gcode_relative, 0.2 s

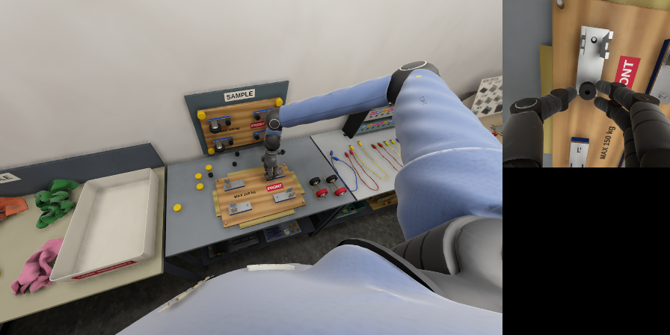R 670 -243 72, 1 0 -100, -99 -12 -1, 28, tips 0 -26 176, 15 25 178, -15 24 178. Camera 131 -23 864, 60 -13 -79, -22 -98 0

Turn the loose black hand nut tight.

G91 G1 X-0.6 Y0.1 Z0.5 A-0.4 B0.2 C21.2 S28.5
